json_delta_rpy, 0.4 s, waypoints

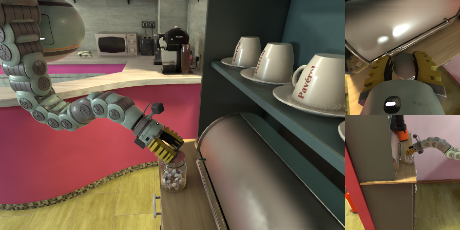R 499 362 120, 52 67 -53, 79 -62 0, 43. Camera 948 185 458, -84 32 -43, 35 94 2

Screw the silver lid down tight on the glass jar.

{"arm": {"position": {"x": 1.8, "y": -6.2, "z": 17.4}, "rotation": {"roll": 0.1, "pitch": 0.0, "yaw": 0.1}, "grip": 0.95}}
